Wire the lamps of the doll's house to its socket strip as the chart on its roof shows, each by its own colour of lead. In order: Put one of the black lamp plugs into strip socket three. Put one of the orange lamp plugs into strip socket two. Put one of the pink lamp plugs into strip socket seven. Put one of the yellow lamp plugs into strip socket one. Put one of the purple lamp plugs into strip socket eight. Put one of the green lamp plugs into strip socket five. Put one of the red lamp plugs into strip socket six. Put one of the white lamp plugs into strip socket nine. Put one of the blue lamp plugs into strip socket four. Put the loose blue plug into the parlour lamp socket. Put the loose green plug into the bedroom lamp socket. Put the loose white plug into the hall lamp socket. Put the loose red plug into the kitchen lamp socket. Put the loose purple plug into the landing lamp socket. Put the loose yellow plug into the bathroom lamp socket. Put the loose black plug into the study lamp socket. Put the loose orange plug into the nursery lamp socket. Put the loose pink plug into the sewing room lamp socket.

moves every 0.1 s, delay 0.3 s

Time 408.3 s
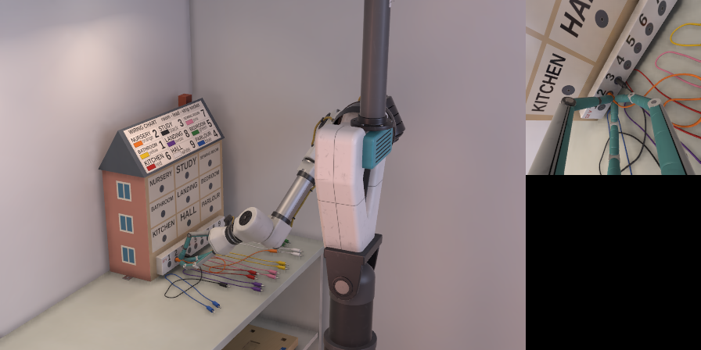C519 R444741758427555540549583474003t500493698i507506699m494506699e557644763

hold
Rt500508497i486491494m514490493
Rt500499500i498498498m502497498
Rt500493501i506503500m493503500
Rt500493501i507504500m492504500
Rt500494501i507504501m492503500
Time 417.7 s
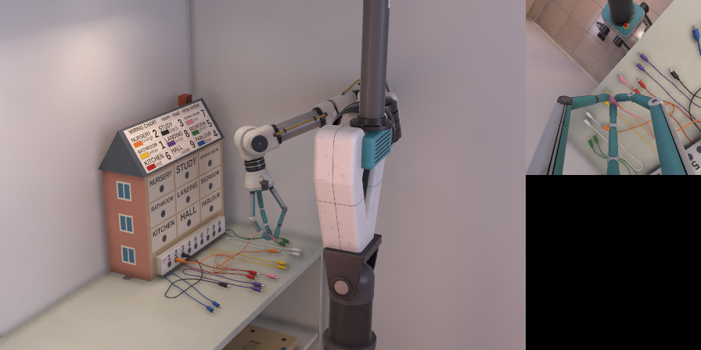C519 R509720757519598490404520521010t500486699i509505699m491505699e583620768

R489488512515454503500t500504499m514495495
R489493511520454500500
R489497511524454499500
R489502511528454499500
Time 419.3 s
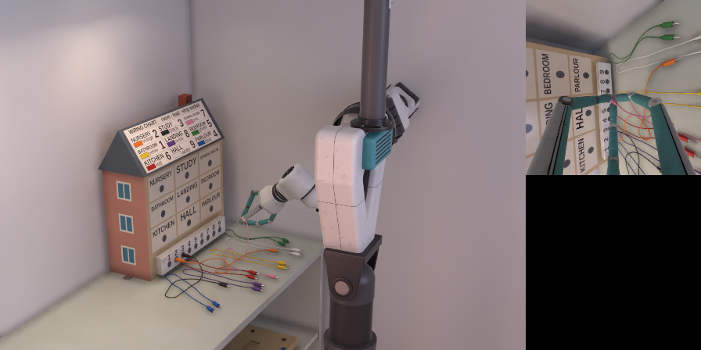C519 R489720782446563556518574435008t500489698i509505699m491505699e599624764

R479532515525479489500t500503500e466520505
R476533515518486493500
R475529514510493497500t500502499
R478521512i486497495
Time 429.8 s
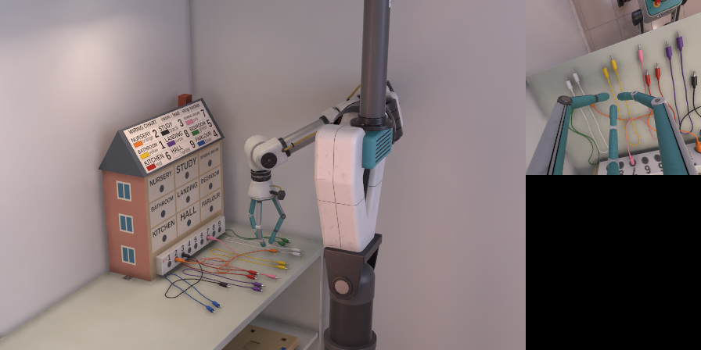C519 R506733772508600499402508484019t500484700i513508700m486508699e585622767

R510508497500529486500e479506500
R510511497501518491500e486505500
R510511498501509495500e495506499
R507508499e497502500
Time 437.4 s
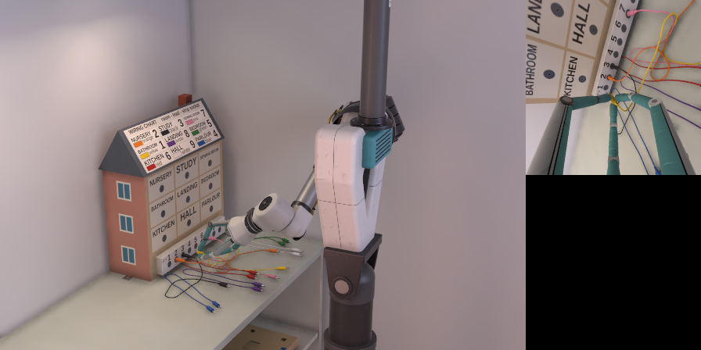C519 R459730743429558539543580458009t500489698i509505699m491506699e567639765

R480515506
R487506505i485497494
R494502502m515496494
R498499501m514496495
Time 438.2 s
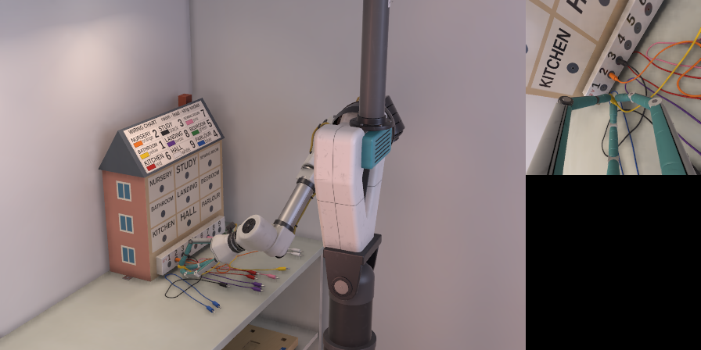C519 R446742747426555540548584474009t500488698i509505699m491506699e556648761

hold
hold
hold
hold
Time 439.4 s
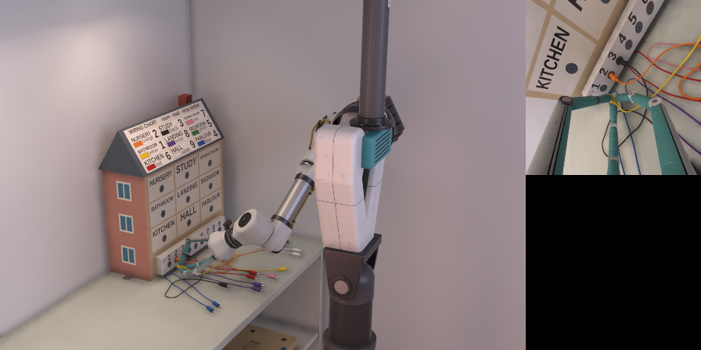C519 R445742747429560537553580472008t500489697i508505699m491505699e556645762

R492498503
R492498503
R492498503t500505499
R492498502
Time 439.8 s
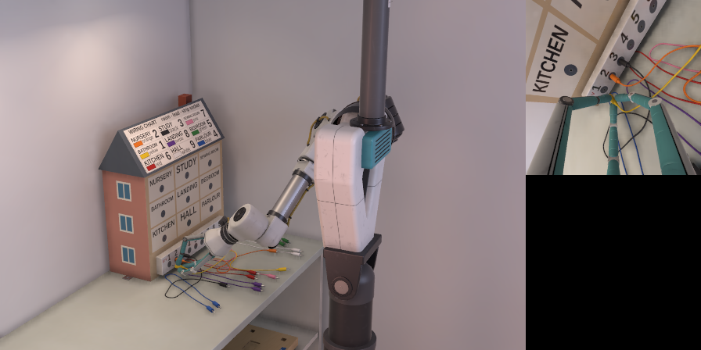C519 R443742748431563535556578471008t500489698i508505699m491505699e555644763

R493498502
R493497502t500506498m522493491
R494498502t500507498i477492490m524492490
R497499501
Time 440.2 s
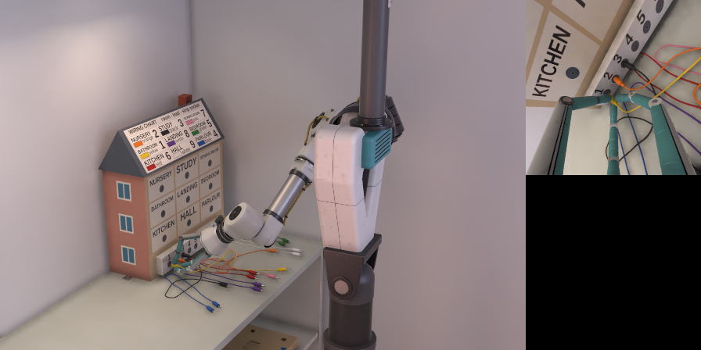C519 R441742750431563535556577471008t500490698i508505699m491506699e553643762

R500499499i477492490m523492490
hold
hold
hold
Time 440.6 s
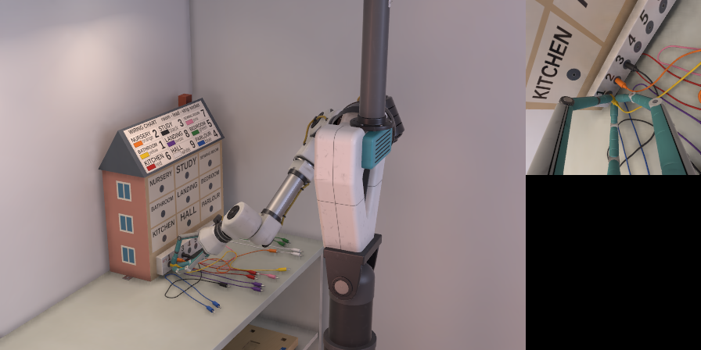C519 R440742750431563535556577471007t500491697i508506699m492507699e552643762

R501500498501500502500t500504499i483495494m516494494
R503500497502500504500t500501500i495498499m505498499
R506502496504501506500t500499500i501500500m499500500
R508502494504501508500t500499500i501501500m499501500
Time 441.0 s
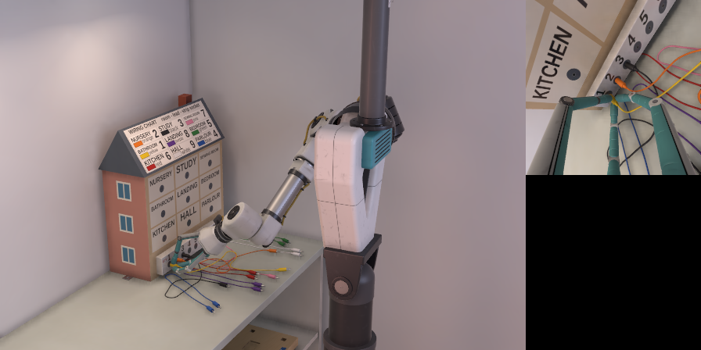C519 R440742750431563536556578471007t500491697i508506699m492507699e552643762

R507502494503501506500t500499499i501502499m499502499
R504500496502501504500
hold
hold
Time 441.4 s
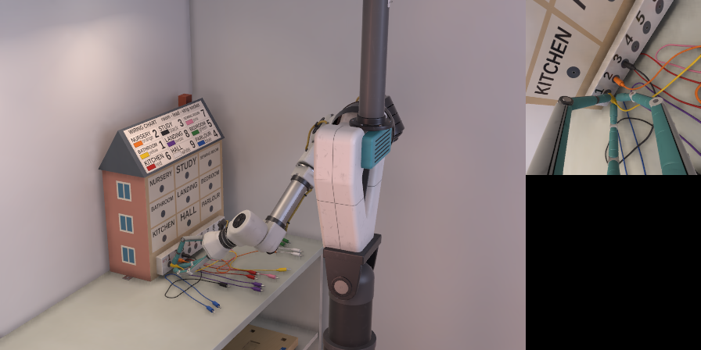C519 R441742749427556539550583474011t500488698i510506699m490507699e553647761

hold
hold
R502499499t500496503i501499501m499498501
R502500499t500499503i498497501m501497501
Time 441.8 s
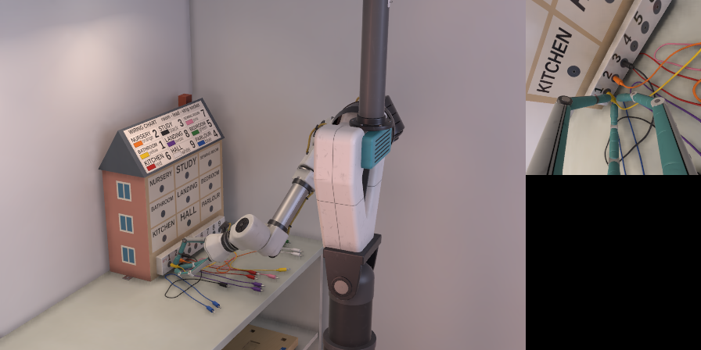C519 R441742749426554540548584474013t500488697i511508699m489508699e554649761

Rt500501502m502497501
Rt500505500i496497500m504498500
R499498499t500501499i495498500m505497500
R499497499t500500499i495498500m505497500
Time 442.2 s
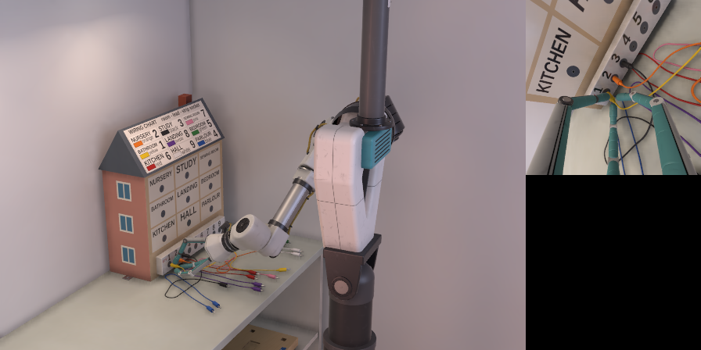C519 R442742749426554540548584474013t500486700i510506700m489506700e554649761

R497497500t500503499i498499499m501499499
R496497501t500510498i492495496m508495496
Rt500515495i484490492m516491492
Rt500516494i479486490m521487490
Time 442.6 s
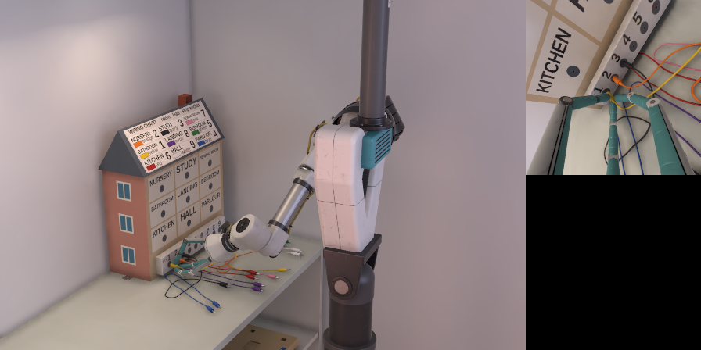C519 R442742749426554540548584474008t500487699i507504700m493504700e554649761

Ri479486489
Rt500515494i480487490
hold
hold
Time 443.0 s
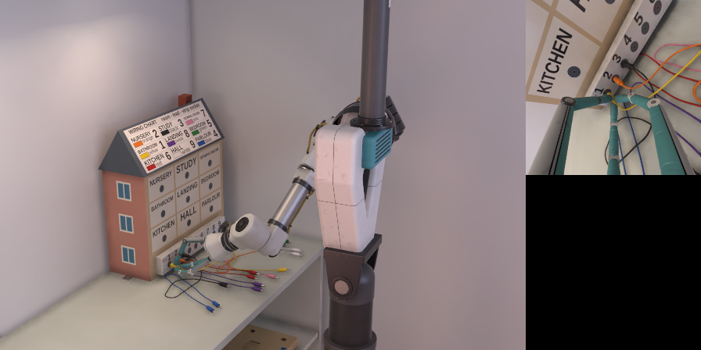C519 R441742749426554540548584474004t500491698i506505699m494505699e554648761

R497497501
R497495501
R496495502e498494502
R494495503e497495501
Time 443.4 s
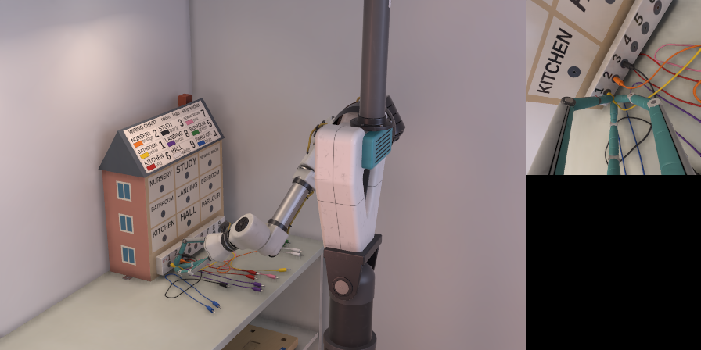C519 R441742749426554540548584474004t500492698i506505699m494505699e554648761

R492496503
R492496504
R491496504
hold
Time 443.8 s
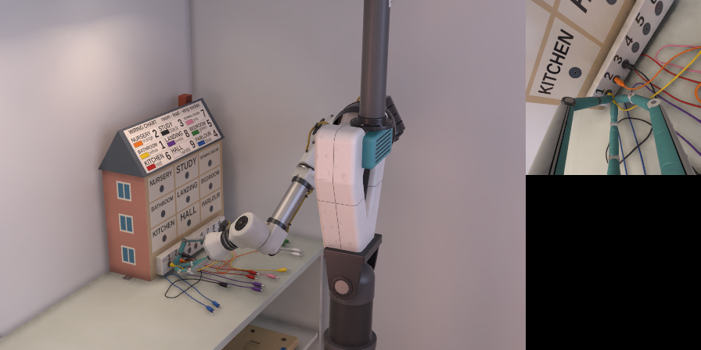C519 R441742750426555539548584474004t500493698i506506699m494506699e553647761

R495498501
R500499499
R501500499
hold
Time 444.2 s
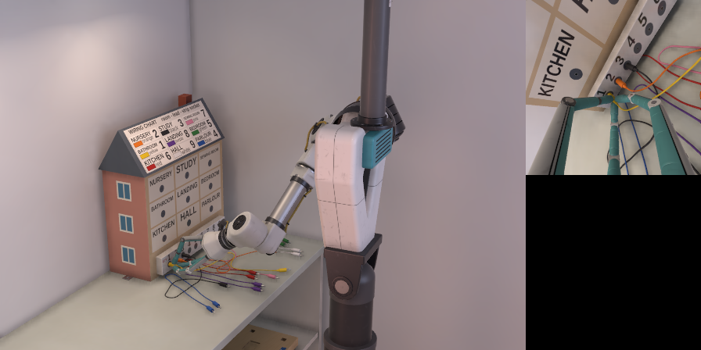C519 R440741750426555540548584474004t500493697i506506699m494506699e553647761

R500499499
hold
hold
hold
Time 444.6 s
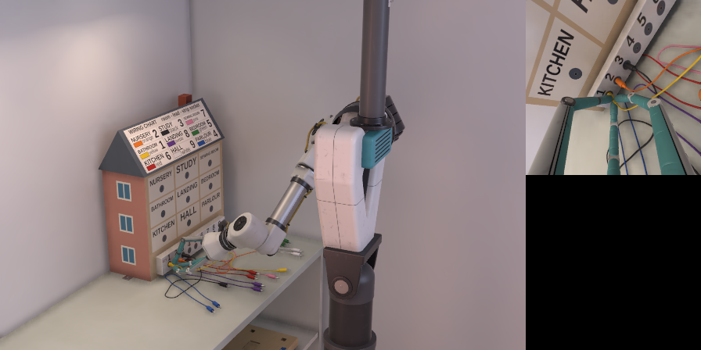C519 R440742750426554540548584474003t500492698i507505699m494505699e553647761

hold
hold
hold
hold
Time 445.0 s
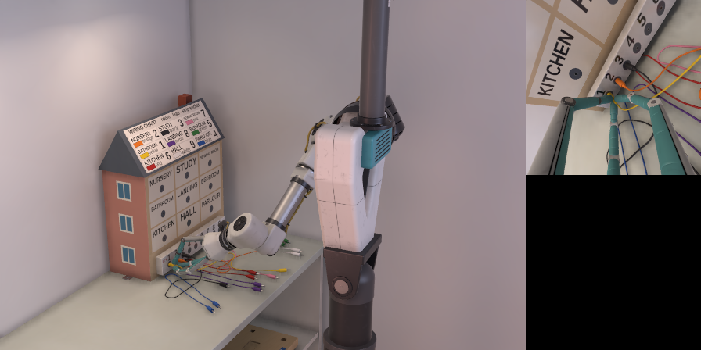C519 R440742750426554540548584474003t500493698i507505699m494505699e553648761

hold
hold
hold
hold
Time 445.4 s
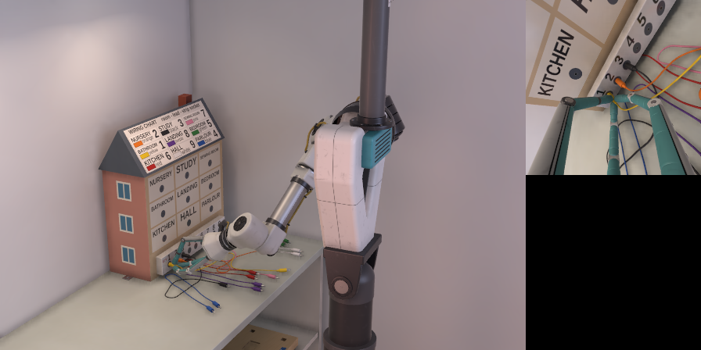C519 R440742750426554540548584474003t500493698i507505699m494505699e553648761

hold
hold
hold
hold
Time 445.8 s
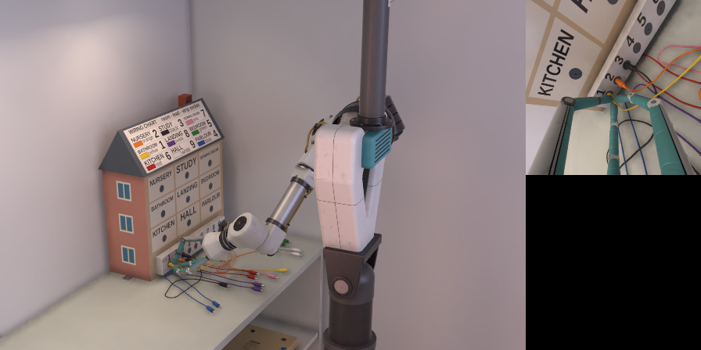C519 R440742750426554540548584474003t500493698i507505699m494505699e553648761

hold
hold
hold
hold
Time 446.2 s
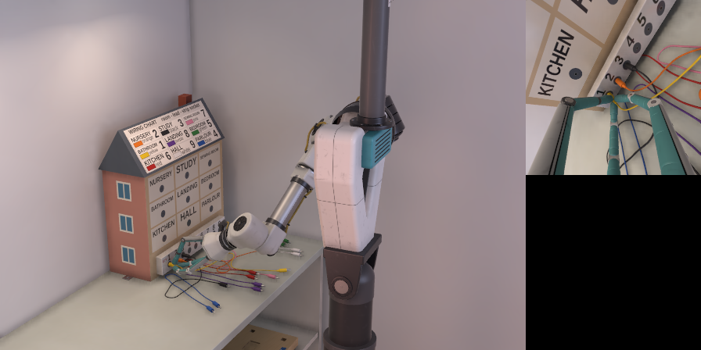C519 R440742750426554540548584474003t500493698i507505699m494505699e553647761

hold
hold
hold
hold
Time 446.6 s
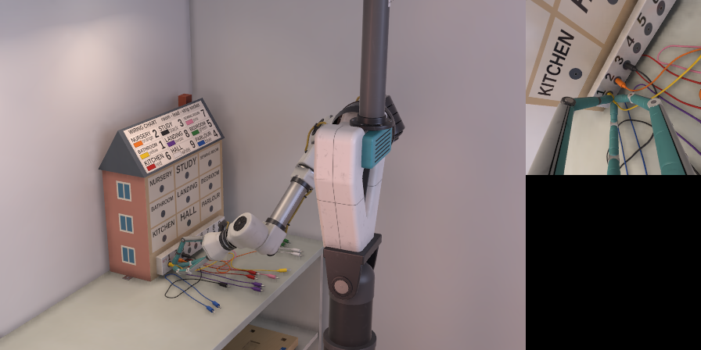C519 R440742750426554540548584474003t500493698i507505699m494505699e553647761

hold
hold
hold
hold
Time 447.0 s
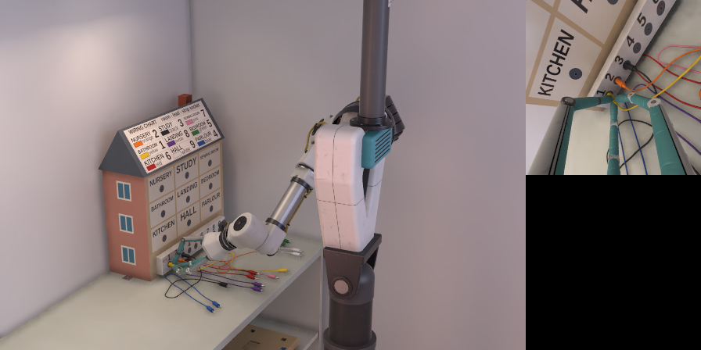C519 R440742750426554540548584474003t500493698i507505699m494505699e553647761

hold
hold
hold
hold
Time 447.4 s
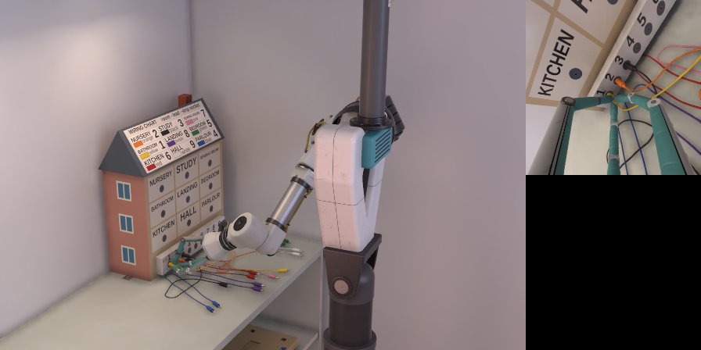C519 R440742750426554540548584474003t500493698i507505699m494505699e553647761

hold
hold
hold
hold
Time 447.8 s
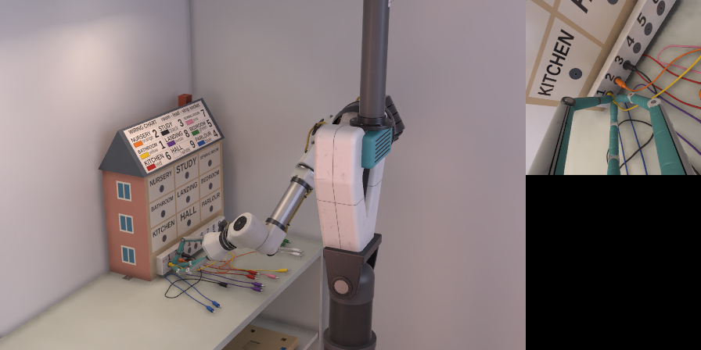C519 R440742750426554540548584474003t500493698i507505699m494505699e553647761

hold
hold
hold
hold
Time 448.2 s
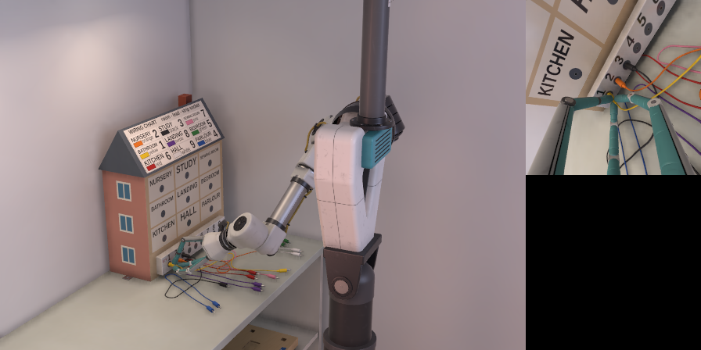C519 R440742750426554540548584474003t500493698i507505699m494505699e553647761

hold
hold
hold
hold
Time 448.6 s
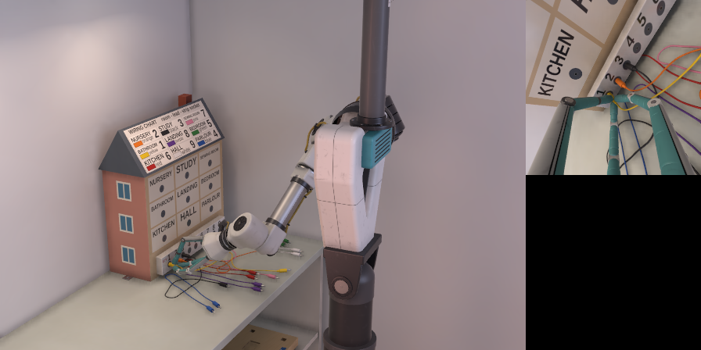C519 R440742750426554540548584474003t500493698i507505699m494505699e553647761

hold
Rt500512496i481488491m518488491
Rt500505498i491493495m509493495
Rt500496501i502500499m497500499
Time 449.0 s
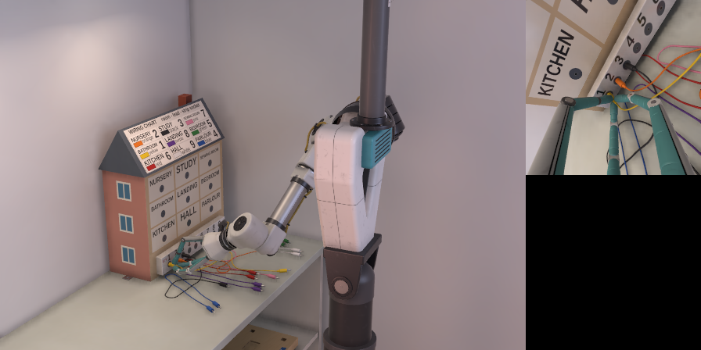C519 R440742750426554540548584474003t500493698i507505699m494505699e553647761

Rt500492501i507503500m493503500
Rt500492502i508503501m492503501
hold
R504498496t500499501i502501501m498501501
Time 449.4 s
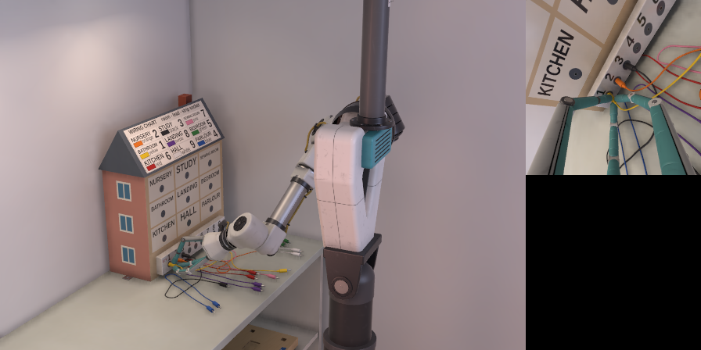C519 R440742750426554540548584474007t500490698i508506699m492506698e553648761

R511496493t500501500
R523493488i499500500m501500500
R535489484498501500500
R541486481492505500500
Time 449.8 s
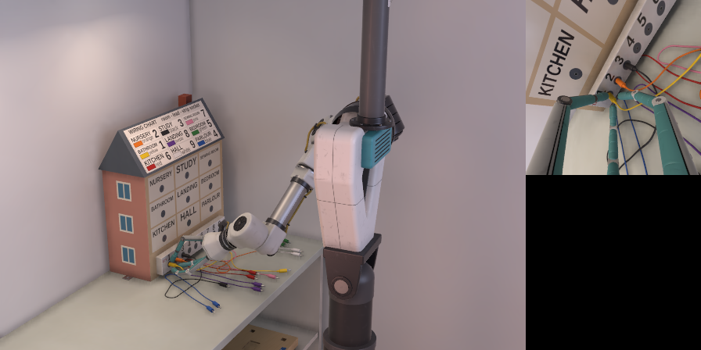C519 R440741750426554540548584474021t500483700i515508700m485508700e553648761

R541485482481512500500
R535486486470520500500e530483508
R528488489464527500500
R522489492462531499500
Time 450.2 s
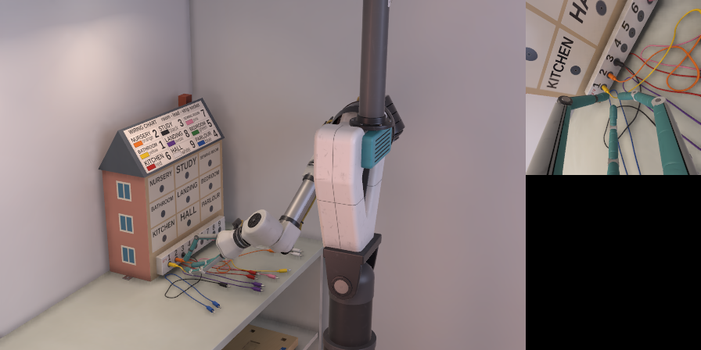C519 R452738745428557539547582468020t500484700i514508700m486508700e560646762

R520491492462534497500
R519491493464536496500
R519491494466538495500
R518492495468540494500
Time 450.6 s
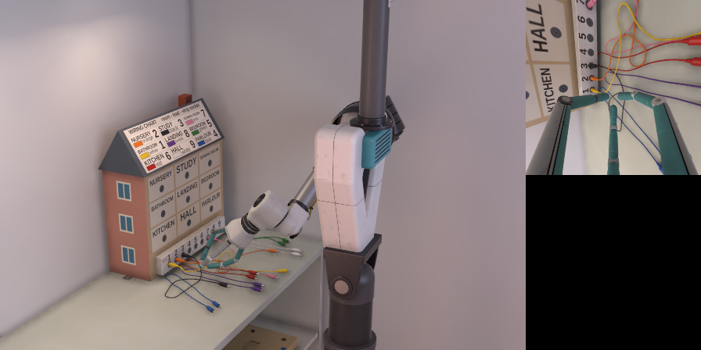C519 R463735741439573533528558424020t500484700i514508700m486508700e569641765

R518493495471541493500
R517494495473543491500e497488503
R517494496475544490500
R516495496477545489500
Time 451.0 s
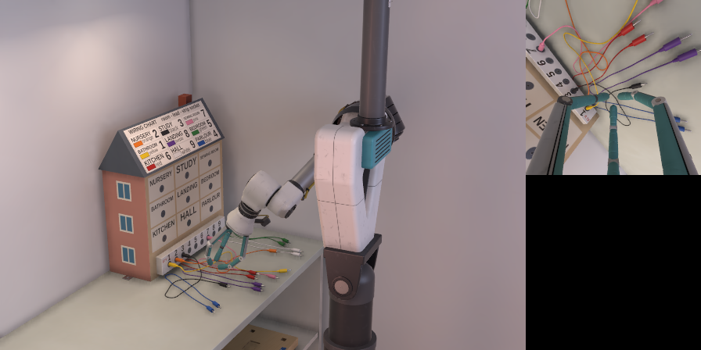C519 R471734739457587523488520403020t500484700i514508700m486508700e573637766

R516496496480546487500
R515497497482547486500
R514498497485547484500
R514499498488548483500e484498500
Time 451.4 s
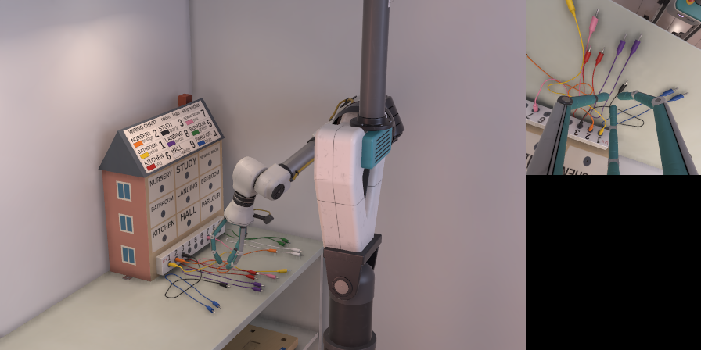C519 R478733737478597512439496421020t500484700i514508700m486508700e572634766

R513500499490548482500e481499499
R512501499493548480500e479499499
R511503499496548479500
R511505499499545479500
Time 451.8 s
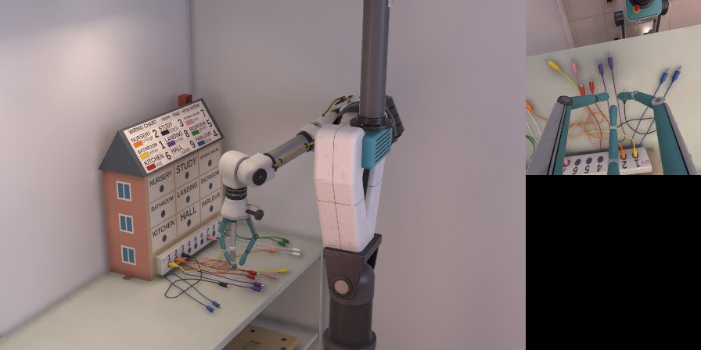C519 R485733736500600500405500470020t500484700i514508700m486508700e567633767

R511506500501539481500
R511508500501529485500
R511510501501518490500
R510511501
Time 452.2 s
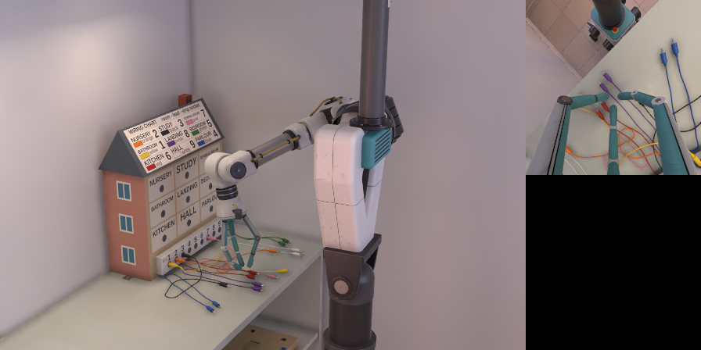C519 R490735735522597489406524525020t500484700i514508700m486508700e559634766

R508509500
R504505499
hold
hold
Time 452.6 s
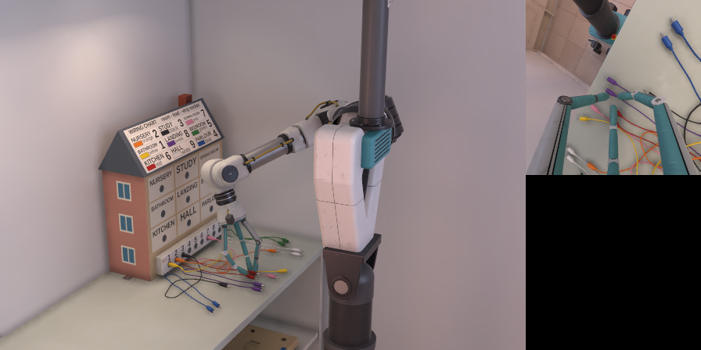C519 R494738735530594484417534545020t500484700i514508700m486508700e556636765

hold
R501499499
hold
hold
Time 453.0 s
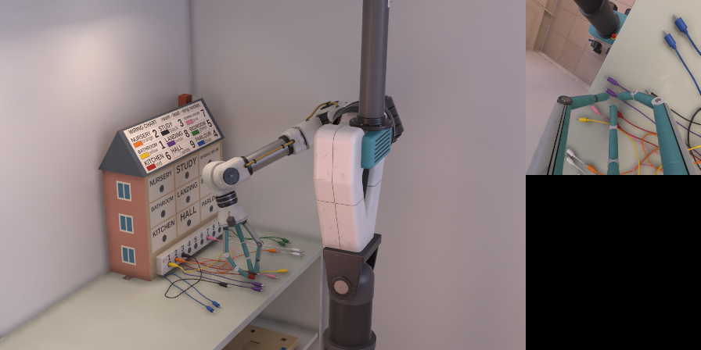C519 R495739735530594484417534545020t500484700i514508700m486508700e556637765

hold
R504507498
R508515496
R510519496
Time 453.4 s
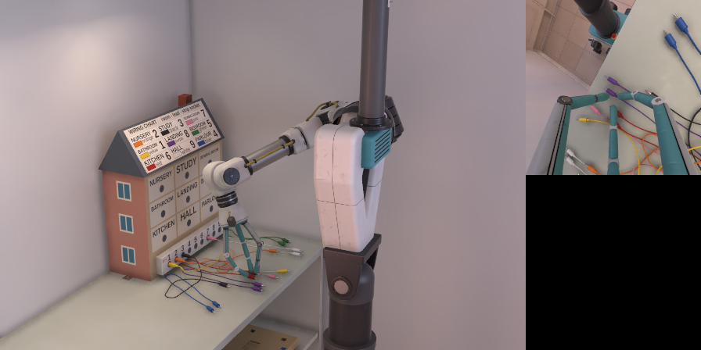C519 R495739736530594484417534545020t500484700i514508700m486508700e557637765

R508517496
R505512497
R503507497
R502503497
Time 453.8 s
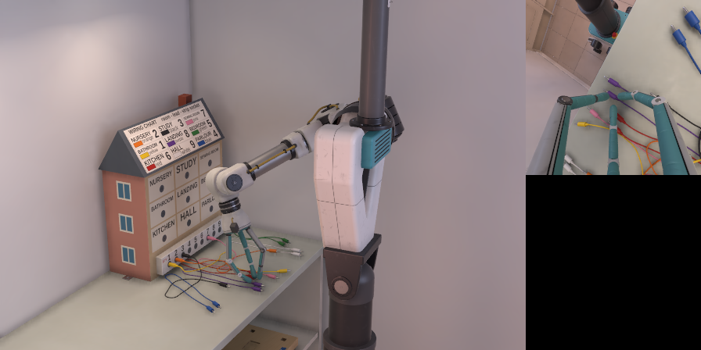C519 R497745735530594484417534545020t500484700i514508700m486508700e557639765

R502500497
R503500497
R504500497
hold
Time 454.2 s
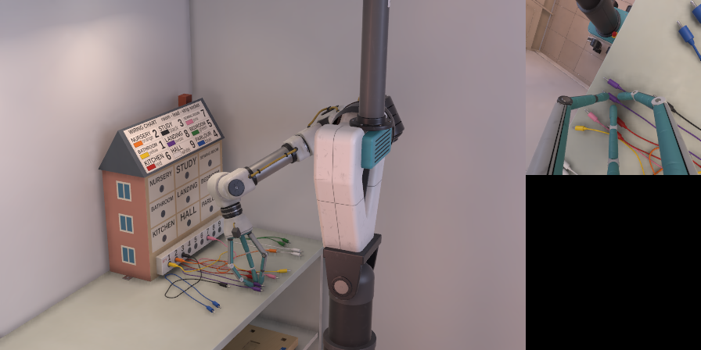C519 R498747734530594484417534545019t500484700i514508700m486508700e558640764

hold
hold
hold
R501500498500497500500i496497500m504497500
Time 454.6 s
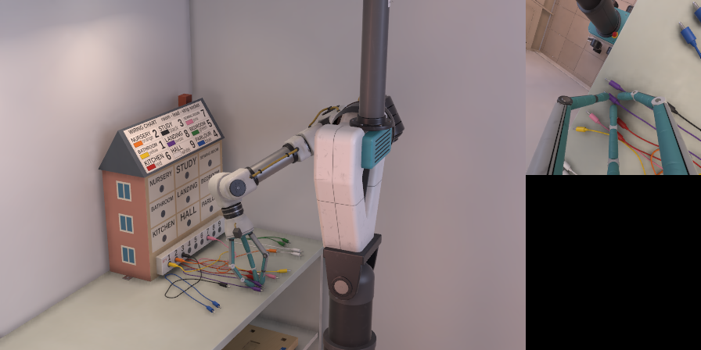C519 R499747734530594484417534545019t500484700i514508700m486508700e558640764

R502500497500494500500
R502500496500494500500i495497500m504497500
Ri499500500m505498500
Rt500502499i497499499m503499499
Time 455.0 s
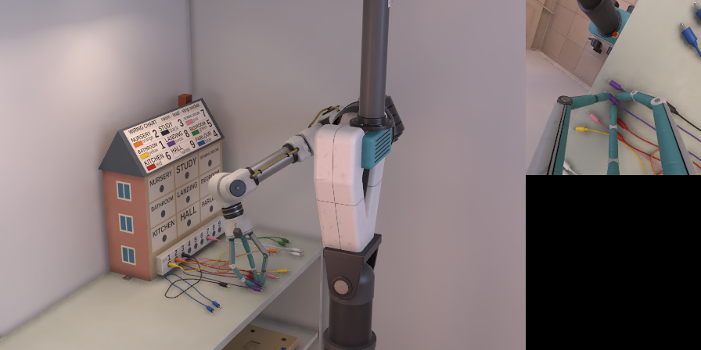C519 R499747734530594484416534543016t500484700i512507700m488507700e558640764

R502499498t500506498i492496497m508496497
R502498498t500507498i490494496m509495496
R501496498t500507498i489493496m510494496
R501493498t500508498i488493495m512494495
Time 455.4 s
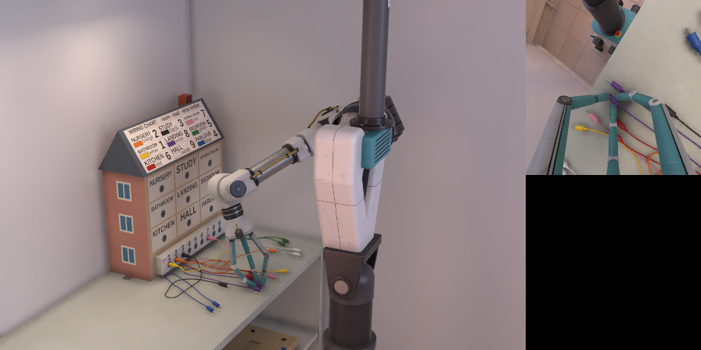C519 R499747733531594486415534540013t500485699i510506700m490505700e558640764

R501490498t500508497i487493494m513494494
R502486498t500509497i486493494m514494494
R503484498t500507498i485493494e504490503
R502487498
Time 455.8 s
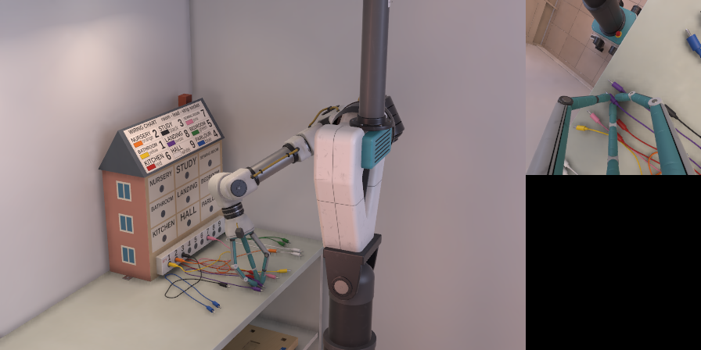C519 R499746733531594486415534540009t500488698i510504699m491504699e558640764

Rm514495495
Rt500506498i485494494
hold
hold
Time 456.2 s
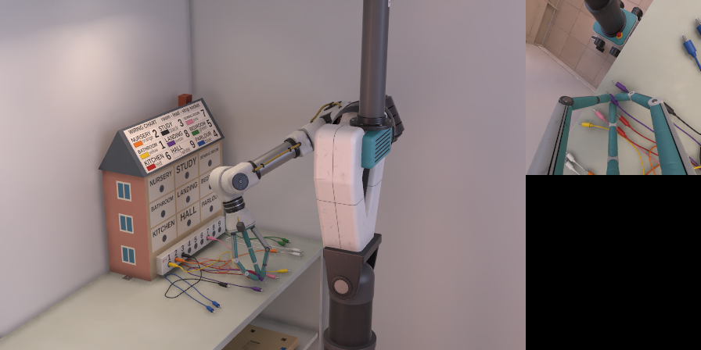C519 R500742733531594486415534540008t500489698i509504699m491504699e559637765

R500489499
R500479500500499500500t500505499i486495495m514496495
R501465504500496502500
R502457508500492504500
